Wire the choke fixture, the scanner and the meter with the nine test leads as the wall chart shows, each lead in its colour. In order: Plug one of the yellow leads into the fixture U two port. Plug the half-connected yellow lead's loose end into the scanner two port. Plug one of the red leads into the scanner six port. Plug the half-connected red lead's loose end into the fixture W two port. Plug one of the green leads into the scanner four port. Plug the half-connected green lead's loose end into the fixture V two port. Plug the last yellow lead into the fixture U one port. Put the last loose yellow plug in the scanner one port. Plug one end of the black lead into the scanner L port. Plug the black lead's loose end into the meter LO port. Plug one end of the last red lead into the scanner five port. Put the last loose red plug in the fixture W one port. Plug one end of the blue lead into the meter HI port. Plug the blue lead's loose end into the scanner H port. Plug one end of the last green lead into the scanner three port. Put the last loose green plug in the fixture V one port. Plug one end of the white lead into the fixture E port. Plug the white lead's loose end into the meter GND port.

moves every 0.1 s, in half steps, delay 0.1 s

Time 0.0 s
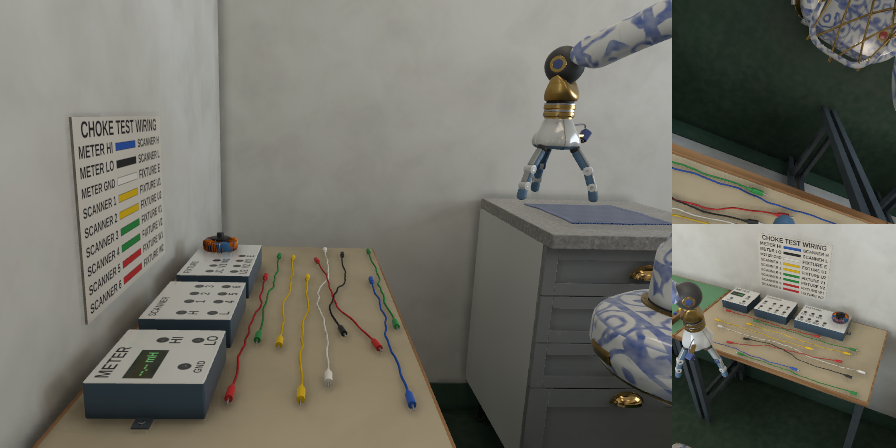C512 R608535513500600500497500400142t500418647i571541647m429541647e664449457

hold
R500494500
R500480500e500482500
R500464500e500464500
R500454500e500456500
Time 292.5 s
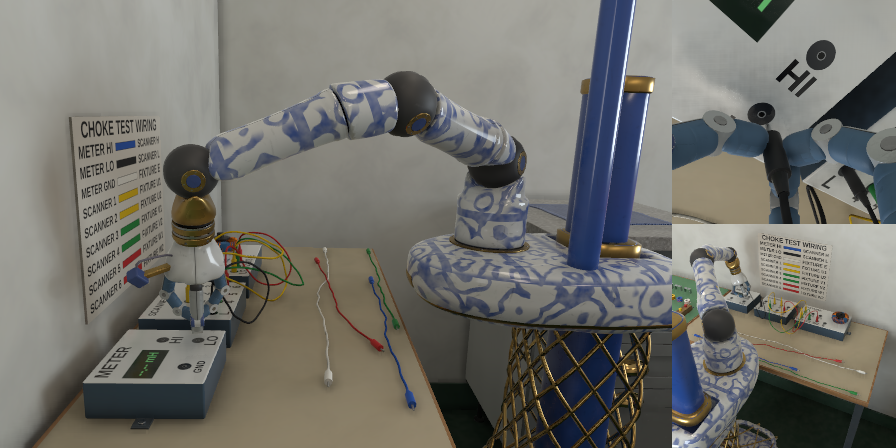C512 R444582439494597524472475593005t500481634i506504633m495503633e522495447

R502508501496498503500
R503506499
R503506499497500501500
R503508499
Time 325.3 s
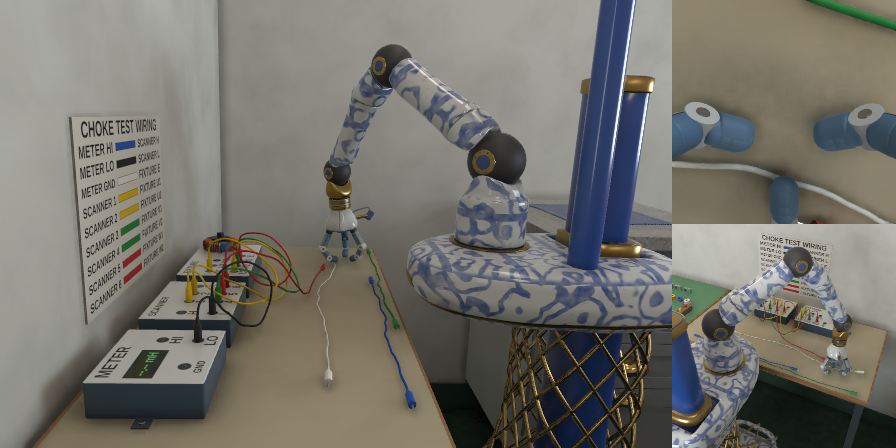C512 R505599595510599502487503401038t500473633i524513633m477514632e529471554

R484470483499500502500
R475478470498500504500
R468484461496500507500
R468488457497500510500
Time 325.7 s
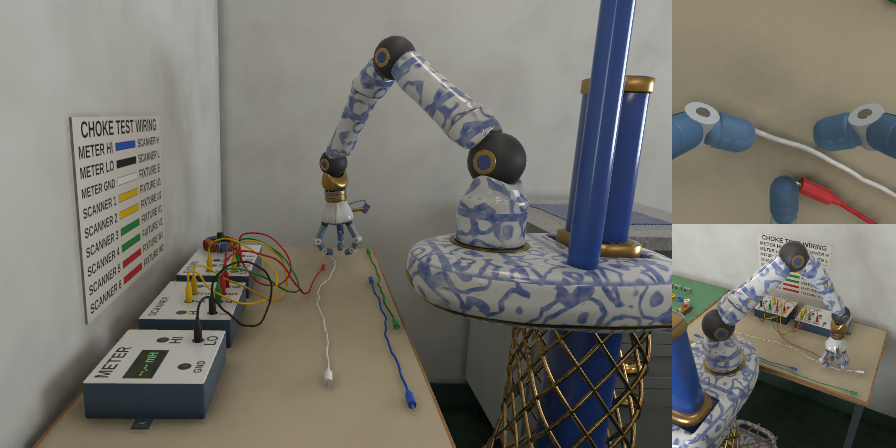C512 R500594589507600501487502401038t500473633i524513633m477514632e530467551

R469490455497500510500
R468492457496500507500
R473494464497500505500
R479494471497500505500
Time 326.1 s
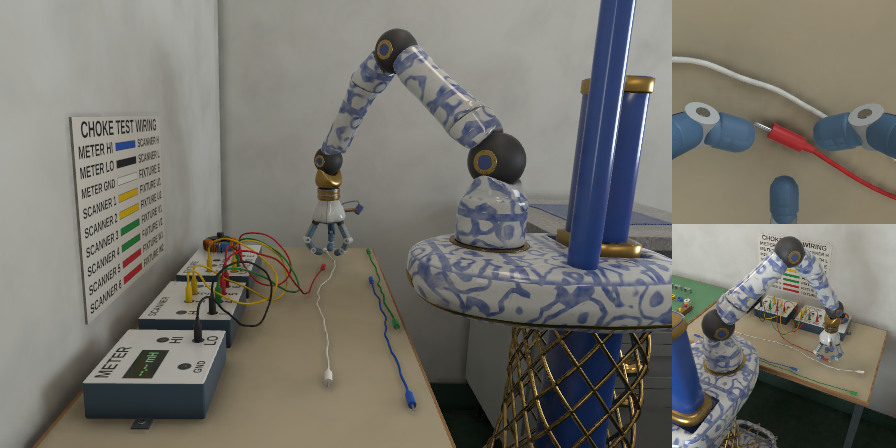C512 R493592580501600499487500401038t500473633i524513633m477514632e530464547

R485496481
R492498489499500502500
R496498494
hold
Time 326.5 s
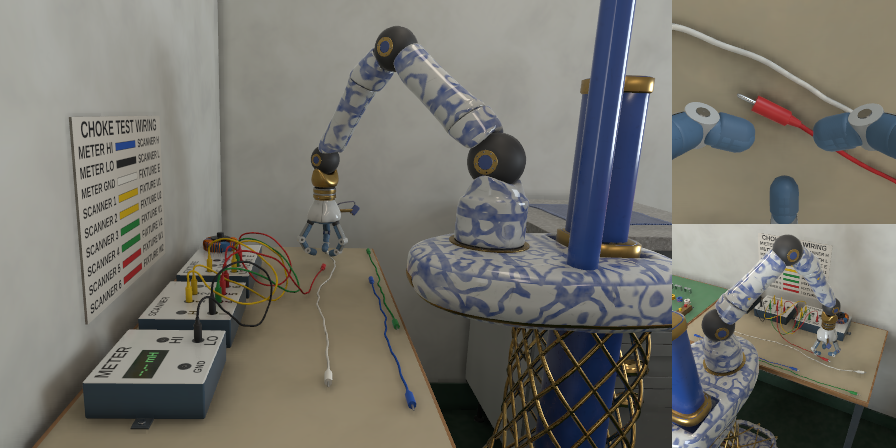C512 R491591577500600499487499401038t500473633i524513633m477514632e530463546

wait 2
R499502502
R501506503
R501508503
R501510503
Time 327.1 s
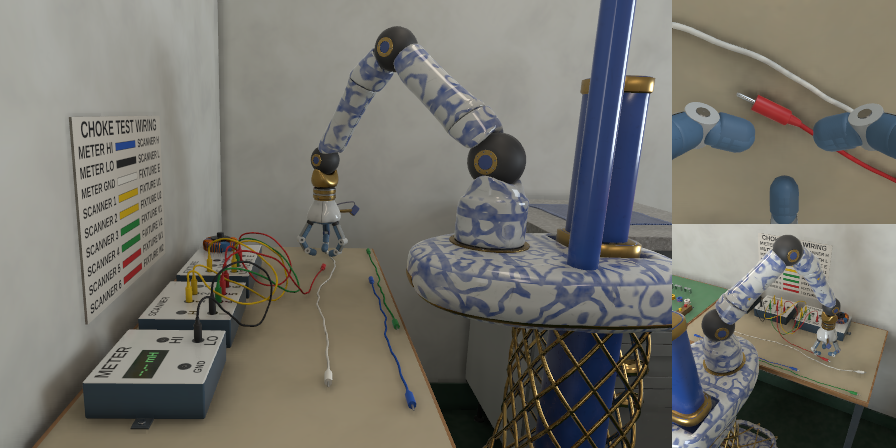C512 R491592578500600499487499401038t500473633i524513633m477514632e529464547

R501510503
R501508503
R501508503
R501510503500498500500
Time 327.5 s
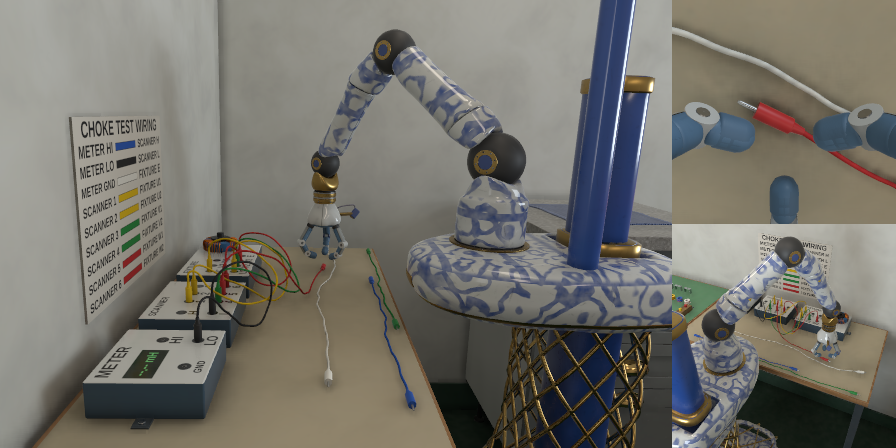C512 R491594578500600499487499401038t500473633i524513633m477514632e529466548

R498510504
R500508504
R501508503
R501508503
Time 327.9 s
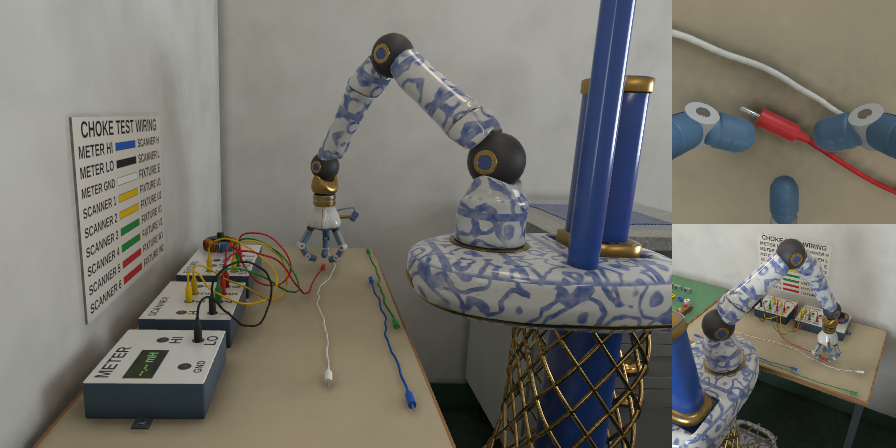C512 R491596579500600498488498401038t500473633i524513633m477514632e528467549

R499508502
R499510502
R500510500
R500510500
